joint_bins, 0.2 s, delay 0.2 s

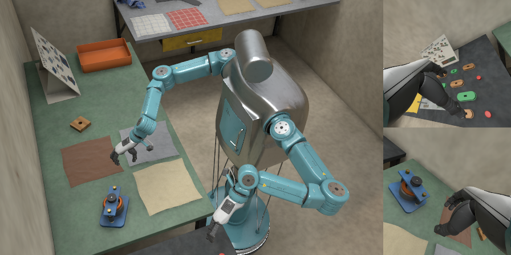R joints 82 17 -89 77 43 -74 77, 604 -79 186, 0 0 -100, 98 -18 0, 56, tips 15 11 125, 21 82 125, 4 82 125. L joints 64 91 -48 129 64 -83 66, 400 430 332, 0 0 -100, -88 -47 0, 96, tips 15 12 123, 21 -106 124, 4 -106 125. Torso joints 392. Base. Camera 777 954 1512, -29 -61 -73, -92 40 3

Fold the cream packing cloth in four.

126 132 127 137 125 127 131 148 128 128 128 128 128 128 128 128 128 124 121 126 134 120 127 135 200 128 122 128 128 135 128 128 134 128 128 128 128 128
